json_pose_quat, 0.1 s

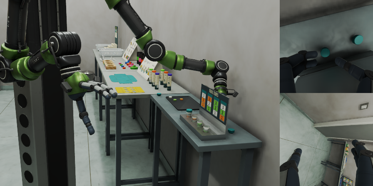R 428 -273 230, 83 -13 -54, 53 -8 84, 126, tips 0 -75 146, 12 74 147, -12 74 147. L 585 436 41, 5 -12 -99, 40 -91 13, 40, tips 0 29 129, 12 -28 131, -12 -28 131. Base. Camera 894 -847 484, -49 83 -26, 86 51 3
{"right": {"position": [0.428, -0.273, 0.230], "rotation": [0.365, 0.665, 0.572, 0.312], "gripper": 0.126, "thumb": [0.000, -0.075, 0.146], "index": [0.012, 0.074, 0.147], "middle": [-0.012, 0.074, 0.147]}, "left": {"position": [0.585, 0.436, 0.041], "rotation": [0.065, 0.977, 0.205, 0.014], "gripper": 0.040, "thumb": [0.000, 0.029, 0.129], "index": [0.012, -0.028, 0.131], "middle": [-0.012, -0.028, 0.131]}, "base": [0.000, 0.000, 0.000]}

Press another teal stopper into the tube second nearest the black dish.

{"right": {"position": [0.429, -0.273, 0.230]}, "left": {"position": [0.585, 0.436, 0.036], "gripper": 0.037, "thumb": [0.000, 0.026, 0.129], "index": [0.012, -0.026, 0.131], "middle": [-0.012, -0.025, 0.131]}}
